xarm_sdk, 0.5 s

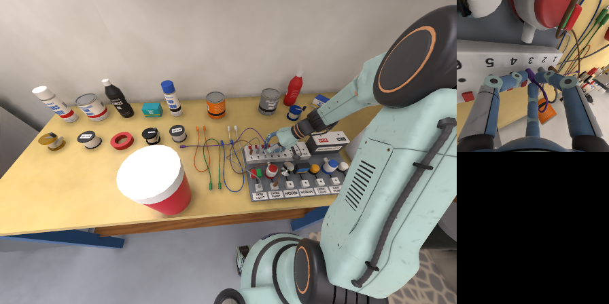R 437 -7 76, 14 56 -82, 22 79 57, 12, tips 0 -18 147, 12 6 144, -9 5 142. Base. Head -5 55. Camera 39 204 639, 57 -5 -82, -9 -100 0
arm.set_servo_cartesian([437.3, -7.5, 75.8, 144.9, -0.6, 164.8])
arm.set_gripper_position(70)
arm.move_thumb(0.0, -18.5, 146.5)
arm.move_index(11.9, 5.5, 144.0)
arm.move_middle(-8.8, 4.8, 141.5)
base.move(0.0, 0.0, 0.0)
head.move(-4.9, 54.9)

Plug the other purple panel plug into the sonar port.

arm.set_servo_cartesian([436.6, -6.4, 77.6, 145.1, -0.7, 164.9])
arm.set_gripper_position(172)
arm.move_thumb(0.0, -22.5, 147.1)
arm.move_index(19.9, 11.6, 146.9)
arm.move_middle(-19.9, 11.2, 147.2)
base.move(-0.1, 0.2, 0.0)
